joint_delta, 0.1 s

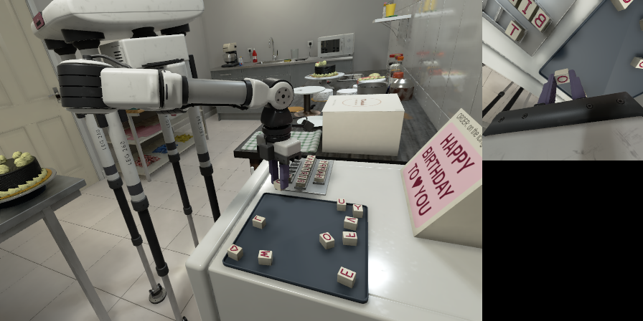R joints 56 105 -95 126 -80 78 -11, 627 40 72, -1 -1 -100, 98 -19 -1, 25. Torso joints 648. Base. Camera 989 -406 409, -68 60 -42, 70 70 -12

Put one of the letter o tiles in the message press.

R422499510532498504457494
